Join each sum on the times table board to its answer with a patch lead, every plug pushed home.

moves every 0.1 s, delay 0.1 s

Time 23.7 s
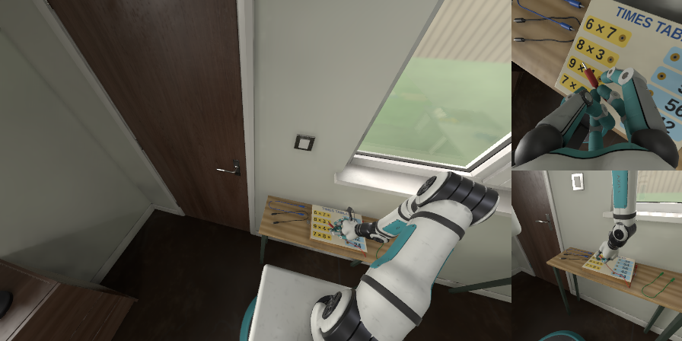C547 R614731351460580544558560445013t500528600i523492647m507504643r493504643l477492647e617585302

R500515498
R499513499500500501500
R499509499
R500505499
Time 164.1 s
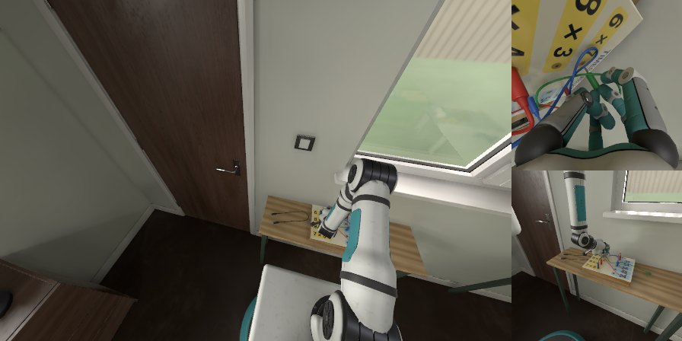C547 R616731376546558567538419545016t500528600i523492646m508505644r492505643l476493646e585592327

hold
hold
hold
hold
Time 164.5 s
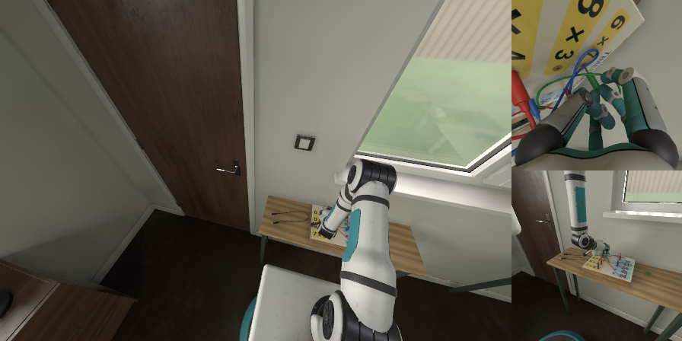C547 R616731376546558567538419545016t500528600i523492646m508505644r492505643l476493646e585593327

R501500500
R501501499
R501502499
R500502499
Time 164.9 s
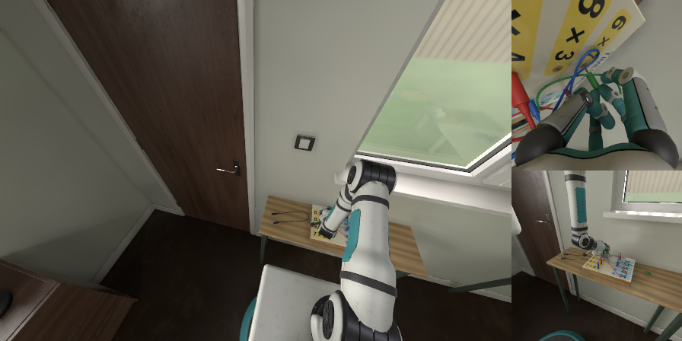C547 R616732376546558567538419545016t500528600i523492646m508505644r492505643l476493646e585593327

R500502499
hold
R500501499
hold
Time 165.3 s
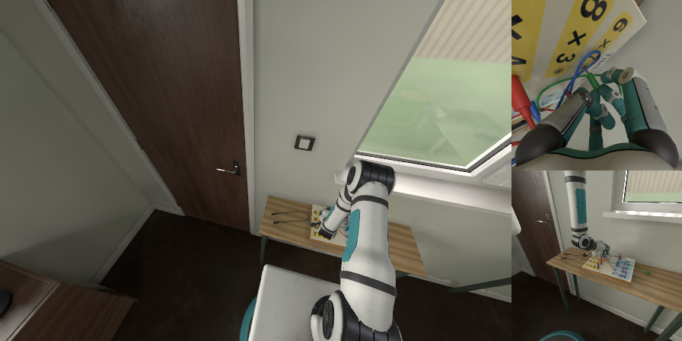C547 R616732376546558567537419545017t500528600i523492646m509506644r492506644l476493646e585594328

hold
R501498498
R501495498
R500494499
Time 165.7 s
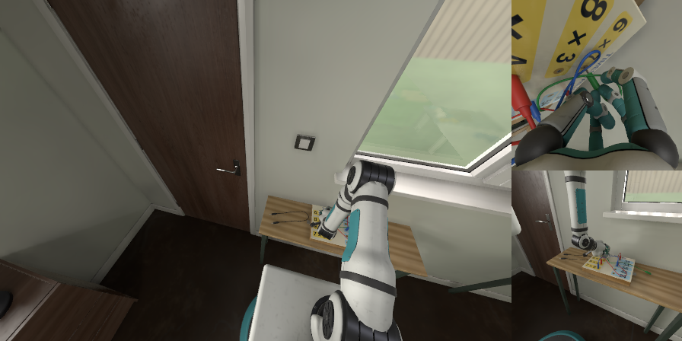C547 R617731376546558567538419545016t500528600i523492646m509506644r492506644l477493646e585593327

R500495499
hold
R501498499
hold
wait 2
